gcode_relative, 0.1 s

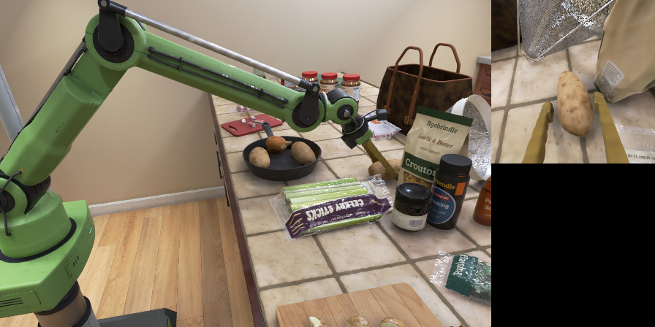R 1079 -66 33, 60 1 -80, 1 -100 0, 76. Camera 579 -809 492, 11 88 -46, 98 -16 -8

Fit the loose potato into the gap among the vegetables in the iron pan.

G91 G1 X0.0 Y0.0 Z0.0 A0.0 B0.0 C0.0 S35.7
